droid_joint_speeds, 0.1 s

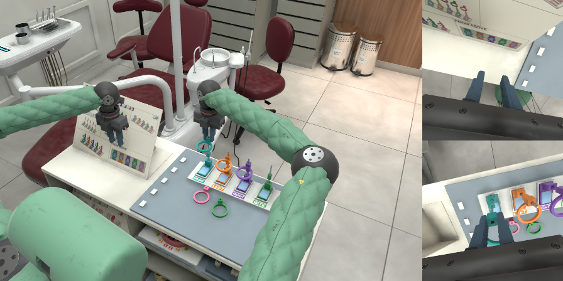R joints 103 6 -101 73 -75 85 -115, 849 181 187, 0 0 -100, 2 -100 0, 18. L joints 106 76 -97 116 97 -96 41, 644 470 200, 0 0 -100, 2 -100 0, 31. Torso joints 570. Base. Camera -75 -323 1055, 68 36 -64, 48 -88 1

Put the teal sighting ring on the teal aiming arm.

[-0.02, 0.00, -0.01, 0.00, -0.01, -0.01, 0.00, 0.90, 0.00, 0.00, 0.00, -0.01, 0.00, 0.00, 0.00, 0.72, -0.001, 0.000, 0.000, 0.00]
